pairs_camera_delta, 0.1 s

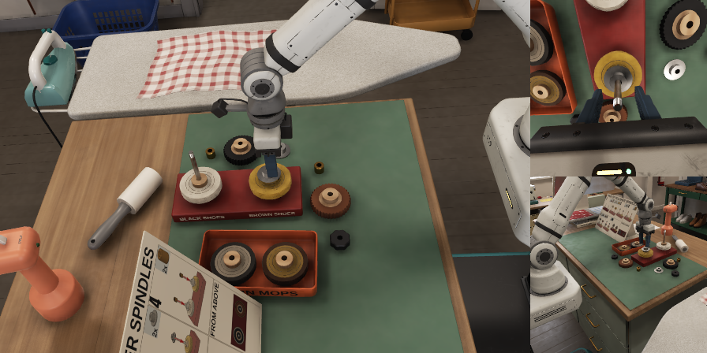R 15 -32 1047, 10 64 77, 3 -77 64, 48. Base. Camera 903, -10 -64 -76

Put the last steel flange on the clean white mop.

position x=+31 y=-10 z=-2 | base forward=+0 left=+0 turn_left=+0.0
